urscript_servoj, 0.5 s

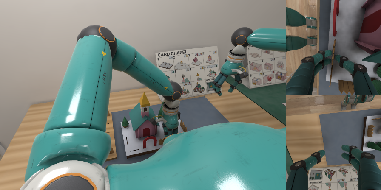R joints 93 87 -77 109 103 -87 -46, 426 -336 1022, 0 0 -100, 3 100 0, 42, tips 0 -30 145, 12 29 147, -12 29 147. L joints 123 20 -116 100 -62 48 87, 345 -43 877, -8 1 -100, 100 4 -8, 7, tips 0 12 146, 12 -11 147, -12 -12 146. Torso joints 478. Base. Camera -70 156 1429, 80 -18 -58, -24 -97 -3
servoj([1.6295, 1.5229, -1.3428, 1.9008, 1.7978, -1.5100, -0.8046]) # right
rq_move(171) # right
set_thumb([0.000, -0.030, 0.145]) # right
set_index([0.012, 0.029, 0.147]) # right
set_middle([-0.012, 0.029, 0.147]) # right
servoj([2.1425, 0.3572, -2.0224, 1.7487, -1.0782, 0.8327, 1.5196]) # left
rq_move(241) # left
set_thumb([0.000, 0.012, 0.146]) # left
set_index([0.012, -0.011, 0.147]) # left
set_middle([-0.012, -0.012, 0.146]) # left
set_torso([0.478])
set_base([0.000, 0.000, 0.0000])

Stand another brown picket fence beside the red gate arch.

rq_move(170) # right
servoj([2.1535, 0.3684, -2.0127, 1.7557, -1.0690, 0.8442, 1.5158]) # left
rq_move(222) # left
set_thumb([0.000, 0.017, 0.145]) # left
set_index([0.012, -0.016, 0.146]) # left
set_middle([-0.012, -0.016, 0.146]) # left
